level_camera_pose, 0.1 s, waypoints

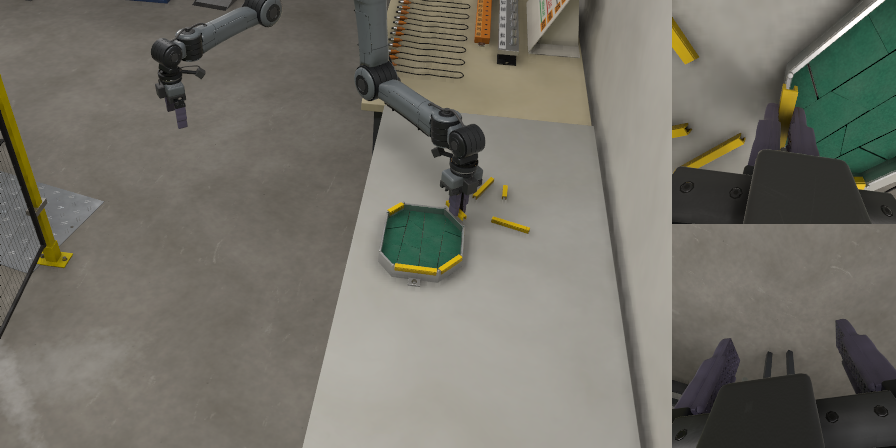R -474 1242 1909, 0 100 0, -46 0 89, 94. L 319 1230 1465, 1 100 -1, -88 0 -48, 12. Base. Camera 1301, 0 66 75, 100 -1 0
R382811727500600500454500589094 L580808616501600499412500452012 B500500500

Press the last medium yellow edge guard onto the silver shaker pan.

L580808616500600499412500452000 B500499500
